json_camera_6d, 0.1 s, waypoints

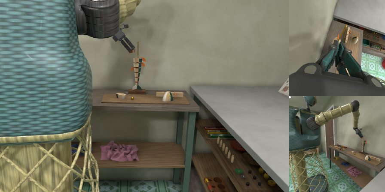R -92 -321 1656, 64 73 26, 6 28 -96, 3. Base. Camera 463, 3 -96 -28
{"arm": {"position": [-0.092, -0.321, 1.656], "rotation": [0.769, -0.624, -0.136, 0.060, 0.284, -0.957], "gripper": 0.003}, "base": [0.000, 0.000, 0.000]}

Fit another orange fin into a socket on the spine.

{"arm": {"position": [-0.091, -0.313, 1.657], "rotation": [0.768, -0.624, -0.146, 0.055, 0.291, -0.955], "gripper": 0.000}, "base": [0.000, 0.000, 0.000]}
